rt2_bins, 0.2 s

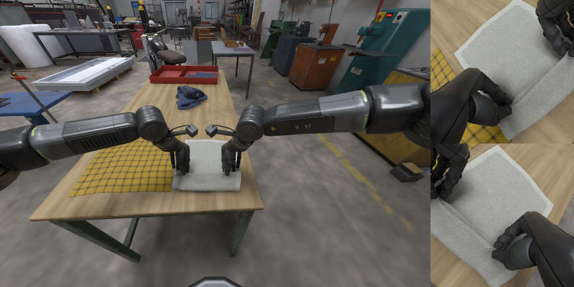R 489 -46 846, -40 7 -92, 90 22 -37, 0, tips 17 36 125, 21 52 126, 8 50 125, -12 47 122, -27 49 109. L 491 108 845, -39 -7 -92, -90 23 37, 0, tips 16 -37 125, 22 -52 126, 7 -51 126, -13 -47 122, -28 -49 109. Base. Camera 168 0 1268, 74 -1 -67, -1 -100 0

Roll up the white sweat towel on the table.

0 120 128 129 128 137 128 255 128 128 128 128 128 128 128 128 128 128 128 128 128 128 128 120 128 129 128 137 128 255 128 128 128 128 128 128 128 128 128 128 128 128 128 128 128 128 128 128
